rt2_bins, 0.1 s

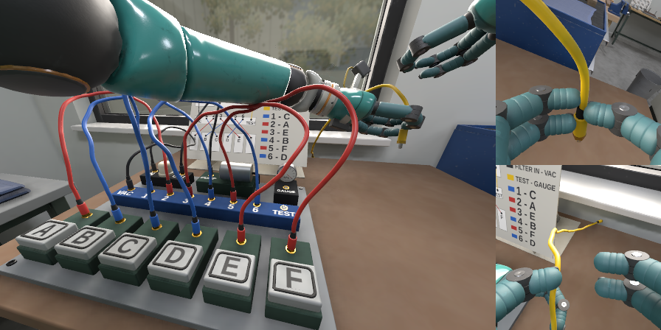R 558 -309 292, 77 24 -59, 28 -96 -1, 25, tips 0 -22 130, 12 20 131, -12 21 131. L 508 -293 196, -14 -94 -30, -95 5 30, 3, tips 0 12 130, 12 -6 131, -12 -9 130. Base. Head 0 23. Camera 201 0 251, 92 0 -39, 0 -100 0

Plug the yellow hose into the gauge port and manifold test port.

0 128 128 128 128 128 128 205 128 128 128 128 128 128 128 128 128 128 128 128 128 128 128 255 128 128 128 128 128 128 128 128 128 128 128 128 128 128
